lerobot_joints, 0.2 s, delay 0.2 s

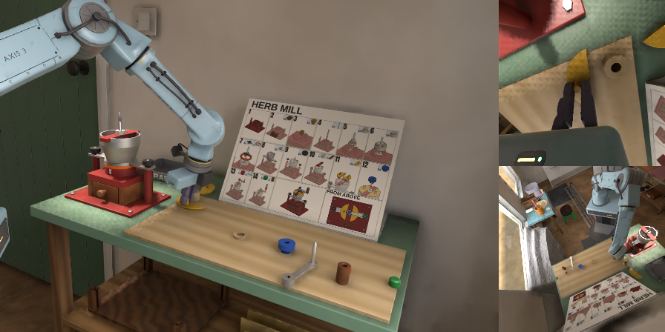R joints -44 60 -26 82 31 64 30, 559 324 33, -16 20 -97, 79 61 0, 11. Torso joints 480. Base. Camera 410 -625 429, 29 91 -30, 96 -28 7
{"j1.pos": -43.6, "j2.pos": 60.2, "j3.pos": -26.5, "j4.pos": 82.2, "j5.pos": 30.7, "j6.pos": 64.0, "j7.pos": 30.2, "grip.pos": 15, "t1.pos": 479.6, "forward.pos": 0.0, "left.pos": 0.0, "turn_left.pos": 0.0}

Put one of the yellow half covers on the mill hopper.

{"j1.pos": -43.7, "j2.pos": 59.3, "j3.pos": -26.7, "j4.pos": 82.4, "j5.pos": 30.0, "j6.pos": 64.7, "j7.pos": 30.4, "grip.pos": 0, "t1.pos": 479.7, "forward.pos": -0.1, "left.pos": -0.1, "turn_left.pos": 0.0}
